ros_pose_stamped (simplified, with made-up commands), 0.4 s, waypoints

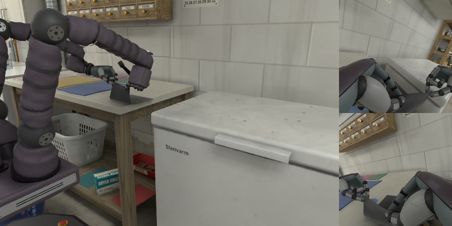R 513 -157 927, 9 83 -56, 96 8 27, 0, tips 18 33 140, 15 44 142, 7 38 66, -9 37 57, -23 35 52. L 536 -31 933, -15 -84 -53, -93 30 -21, 0, tips 16 -35 140, 15 -49 142, 7 -37 65, -9 -37 58, -23 -36 52. Camera -314 -1067 1181, 74 60 -30, 62 -78 -2
right_pose: {position: {x: 0.5128, y: -0.1569, z: 0.9272}, orientation: {x: -0.549, y: -0.691, z: -0.397, w: 0.253}}
right_gripper: {position: 0.0000}
right_thumb: {thumb_x: 0.0179, thumb_y: 0.0327, thumb_z: 0.1399}
right_index: {index_x: 0.0152, index_y: 0.0441, index_z: 0.1416}
right_middle: {middle_x: 0.0069, middle_y: 0.0375, middle_z: 0.0655}
right_ring: {ring_x: -0.0090, ring_y: 0.0367, ring_z: 0.0573}
right_little: {little_x: -0.0234, little_y: 0.0352, little_z: 0.0519}
left_pose: {position: {x: 0.5362, y: -0.0312, z: 0.9328}, orientation: {x: 0.472, y: -0.736, z: 0.356, w: 0.330}}
left_gripper: {position: 0.0000}
left_thumb: {thumb_x: 0.0164, thumb_y: -0.0354, thumb_z: 0.1400}
left_index: {index_x: 0.0147, index_y: -0.0486, index_z: 0.1419}
left_middle: {middle_x: 0.0071, middle_y: -0.0372, middle_z: 0.0654}
left_ring: {ring_x: -0.0089, ring_y: -0.0367, ring_z: 0.0577}
left_little: {little_x: -0.0234, little_y: -0.0360, little_z: 0.0520}

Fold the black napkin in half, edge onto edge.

right_pose: {position: {x: 0.5768, y: -0.1569, z: 0.9372}, orientation: {x: -0.684, y: -0.545, z: -0.304, w: 0.378}}
right_gripper: {position: 0.0002}
right_thumb: {thumb_x: 0.0160, thumb_y: 0.0449, thumb_z: 0.1367}
right_index: {index_x: 0.0180, index_y: 0.0324, index_z: 0.1361}
right_middle: {middle_x: 0.0068, middle_y: 0.0371, middle_z: 0.0657}
right_ring: {ring_x: -0.0089, ring_y: 0.0361, ring_z: 0.0577}
right_little: {little_x: -0.0229, little_y: 0.0349, little_z: 0.0524}
left_pose: {position: {x: 0.6002, y: -0.0311, z: 0.9328}, orientation: {x: 0.648, y: -0.582, z: 0.269, w: 0.411}}
left_thumb: {thumb_x: 0.0161, thumb_y: -0.0472, thumb_z: 0.1366}
left_index: {index_x: 0.0170, index_y: -0.0358, index_z: 0.1368}
left_middle: {middle_x: 0.0069, middle_y: -0.0363, middle_z: 0.0665}
left_ring: {ring_x: -0.0089, ring_y: -0.0361, ring_z: 0.0577}
left_little: {little_x: -0.0235, little_y: -0.0361, little_z: 0.0521}
